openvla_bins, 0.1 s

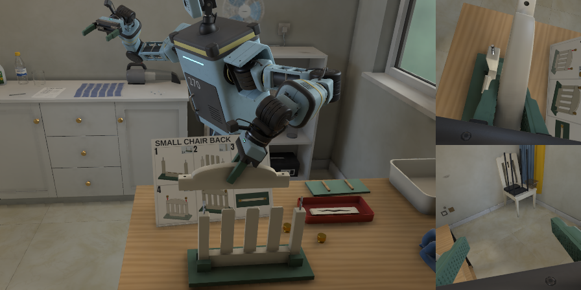R -502 -455 1542, -40 63 -66, -91 -27 30, 110. L 35 84 1014, -52 79 33, -10 -43 90, 26. Base. Camera 812, 3 -90 -43

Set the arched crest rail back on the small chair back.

128 128 128 128 128 128 255 128 128 128 128 128 128 29 128 128 128
